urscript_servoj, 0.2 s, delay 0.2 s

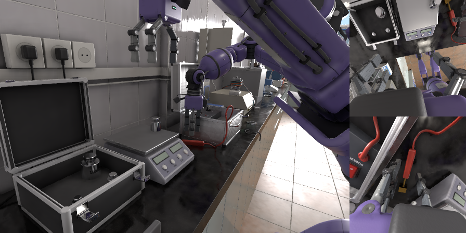R joints 140 68 -115 109 -74 64 35, 568 -131 80, 0 0 -100, -44 90 0, 48. L joints 157 85 -91 102 -59 106 -127, 514 215 383, 0 0 -100, 0 -100 0, 128. Torso joints 343. Camera 179 680 390, 50 -83 -27, -85 -52 4
servoj([2.4503, 1.1837, -2.0083, 1.9008, -1.2992, 1.1132, 0.6123]) # right
rq_move(159) # right
servoj([2.7386, 1.4789, -1.5905, 1.7782, -1.0220, 1.8542, -2.2249]) # left
rq_move(0) # left
set_torso([0.343])

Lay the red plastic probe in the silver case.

servoj([2.3900, 1.1567, -2.0225, 1.9021, -1.3655, 1.0517, 0.6585]) # right
